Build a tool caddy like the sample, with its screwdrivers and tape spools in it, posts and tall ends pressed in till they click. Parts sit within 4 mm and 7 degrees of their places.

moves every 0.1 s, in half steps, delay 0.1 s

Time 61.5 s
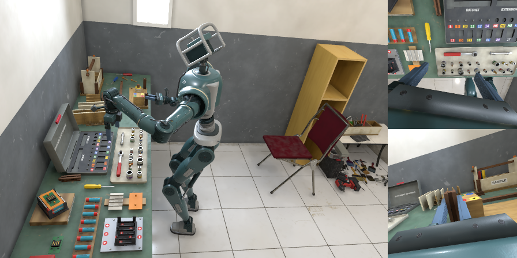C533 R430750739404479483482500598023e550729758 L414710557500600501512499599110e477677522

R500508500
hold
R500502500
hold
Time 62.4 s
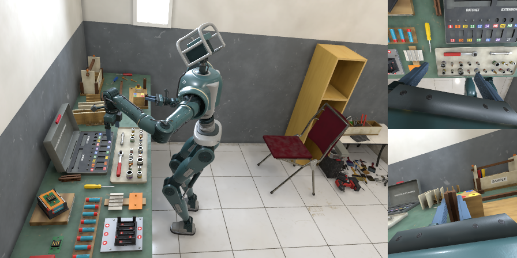C533 R430752739404478483482500598023e549730758 L414710557500600501512499599110e477677522

R500524500
R500528500
R500528500
hold
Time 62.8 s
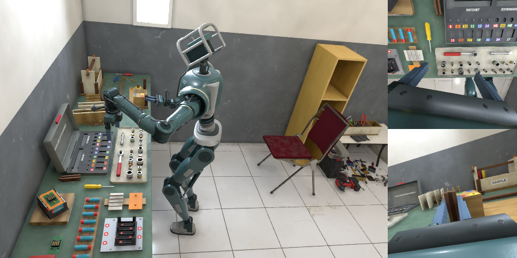C533 R430753739405475483482500598023e548731757 L414710556499600501512499599110e478677522

hold
R500514500
R500504502501500492510
R500502502501500494508
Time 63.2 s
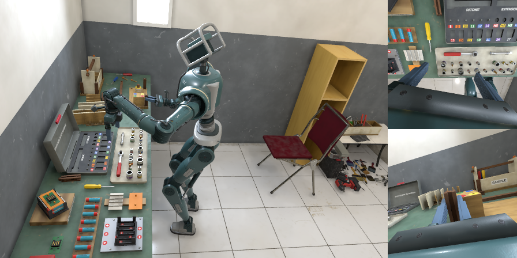C533 R430753739404477483482500598026e549730757 L414710556500600501512499599110e478677521

R500498500
hold
hold
hold
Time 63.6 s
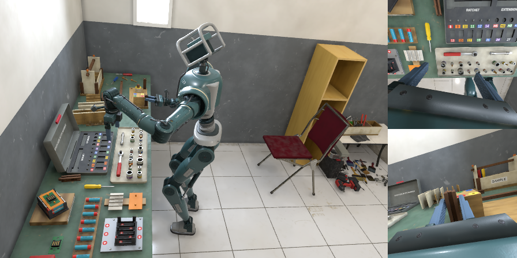C533 R430753739404479483482500598031e549730758 L414710557499600501512499599110e477677522

R511490502 L491498496499498504460
R523480506 L478496492499494508460
R538468507 L456510481499488516460
R546458508 L434530473498484523460
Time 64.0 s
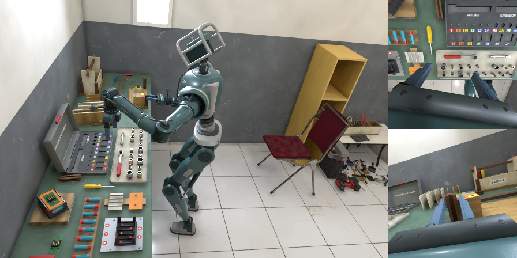C533 R434749740404479483482500598031e553726759 L409710555493600500508500600088e477677522

R540440507 L421548465498484525460
R529422505e546454508 L418556464498484525460
R517408503 L420562463498486521462
R511402502500502500500 L423566465499488518500
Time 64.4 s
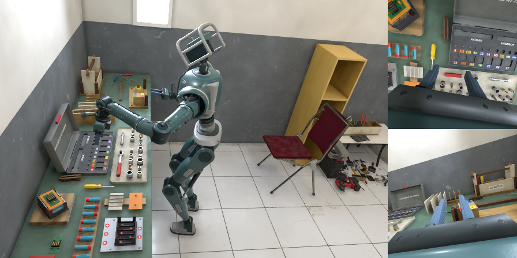C533 R441734741404479483482500598031e563716762 L393721547477597498496502600052e475680523

R500400500 L423572467499488518500
R496400499 L427574468499488518500
R489402498 L432576470497488519500
R487408498 L434580471497488519500
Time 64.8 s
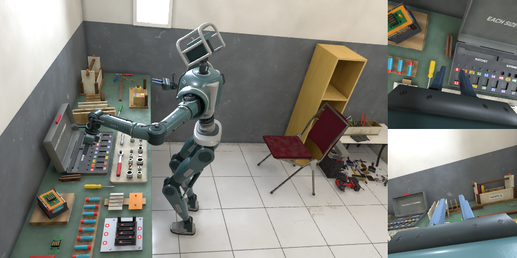C533 R441713740404479483483500598031e567712761 L377736541466594495487501599032e469685526

R492430499 L439584474497488519500
R496454499 L445586477499488518500e476528523
R498478500 L454590480499490518500
L463588484499490516500
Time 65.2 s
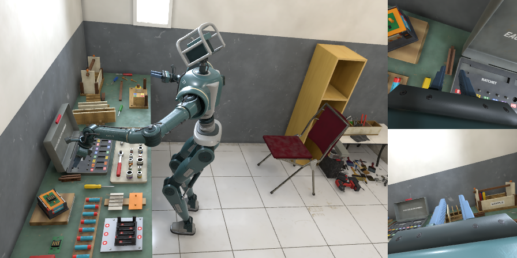C533 R439702740404479483483500598031e567714759 L366753536455589491479500598032e464691531

L478572492
L489548496499498504500
R500500500 L496524499
hold
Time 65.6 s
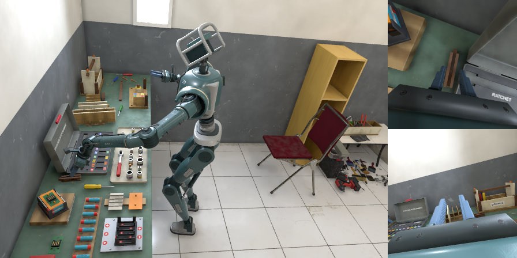C533 R439702740404479483483500598031e567714759 L362764534451587489476499597032e461696535

hold
hold
L498508498
L493518497
L491530497
